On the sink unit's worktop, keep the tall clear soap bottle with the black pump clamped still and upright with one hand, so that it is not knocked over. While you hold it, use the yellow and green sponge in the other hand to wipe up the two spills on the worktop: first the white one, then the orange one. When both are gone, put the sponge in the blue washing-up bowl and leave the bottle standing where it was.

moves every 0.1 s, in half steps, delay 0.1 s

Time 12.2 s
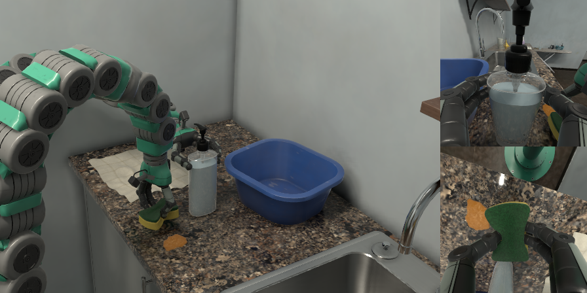C528 R468714556500600501423500564026t500477645i512520646m488519646e441603515 L495689582556518419417501444073t500549646i512458646m488458646e399648633

R530500451
R519502466
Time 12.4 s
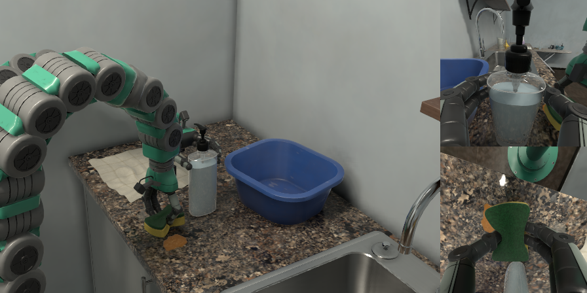C528 R471714551500600501423499564026t500477645i512520646m488519646e443603510 L495689582556518419417501444073t500549646i512458646m488458646e399648633

R509502484
R502500494
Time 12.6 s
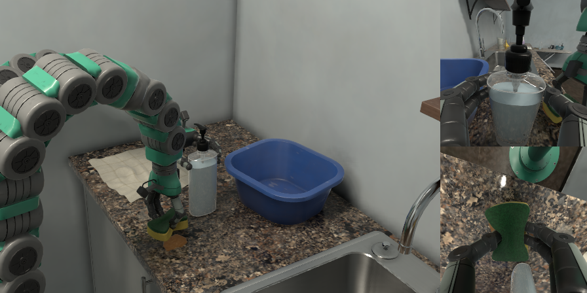C528 R472714548500600501423500564026t500477645i512520646m488519646e444603509 L495689582556518419417501444073t500549646i512458646m488458646e399648633

hold
hold
